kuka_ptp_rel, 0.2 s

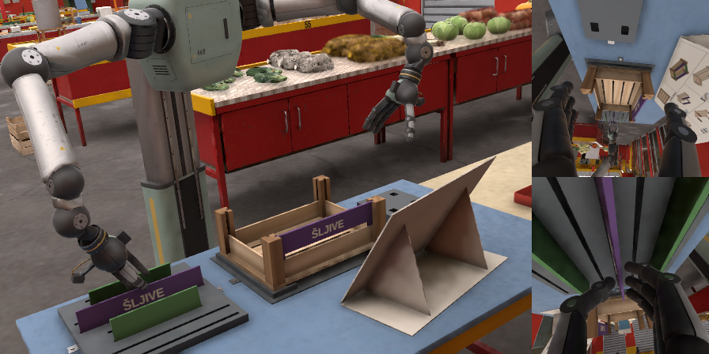R joints 65 89 -117 80 -33 38 -70, 303 -547 69, 12 50 -86, -93 36 8, 13, tips 0 -16 145, 23 15 147, 0 15 147, -23 15 147. L joints 95 33 -112 68 -63 41 -70, 601 176 252, -19 -48 -86, 94 -35 -1, 126, tips 0 76 145, 23 -74 147, 0 -74 147, -23 -74 147. Torso joints 914. Base. Camera 1294 -1302 722, -58 74 -34, 81 58 -10

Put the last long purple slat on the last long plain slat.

R: PTP_REL {A1 -2.20, A2 -2.09, A3 -0.93, A4 -1.79, A5 3.95, A6 0.60, A7 1.66}
L: PTP_REL {A1 0.01, A2 0.09, A3 0.03, A4 0.12, A5 0.01, A6 -0.05, A7 0.01}
